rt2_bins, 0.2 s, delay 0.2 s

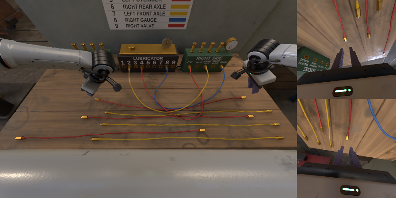R 481 -541 88, 2 -57 -82, 100 5 -1, 24. L 461 287 88, 17 55 -82, -96 30 0, 24. Base. Head 0 57. Camera 140 0 518, 54 0 -84, 0 -100 0

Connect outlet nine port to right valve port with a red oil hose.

0 128 128 126 128 128 128 207 128 128 126 128 128 128 206 128 128 128 128 128
